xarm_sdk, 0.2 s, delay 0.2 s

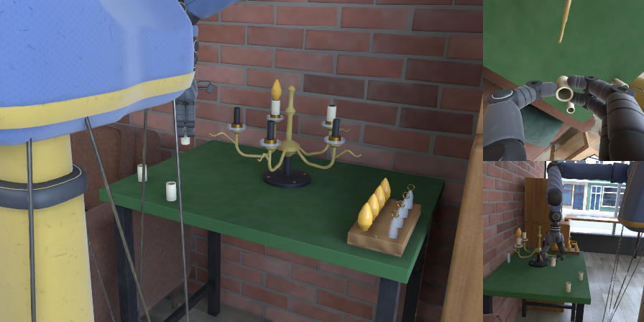R 552 166 133, 0 0 -100, -79 -61 0, 16, tips 0 -21 158, 15 15 160, -15 19 160. Base. Camera -544 -728 520, 80 51 -32, 54 -84 2
arm.set_servo_cartesian([552.2, 166.3, 132.9, -179.7, 0.1, -52.5])
arm.set_gripper_position(87)
arm.move_thumb(0.0, -21.2, 158.3)
arm.move_index(15.2, 14.8, 159.9)
arm.move_middle(-15.2, 18.9, 160.5)
base.move(0.0, 0.0, 0.0)

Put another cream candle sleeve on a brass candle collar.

arm.set_servo_cartesian([592.3, 108.2, 205.3, -180.1, 0.1, -52.5])
arm.set_gripper_position(6)
arm.move_thumb(0.0, -16.7, 156.5)
arm.move_index(15.2, 10.9, 158.0)
arm.move_middle(-15.2, 13.9, 158.4)
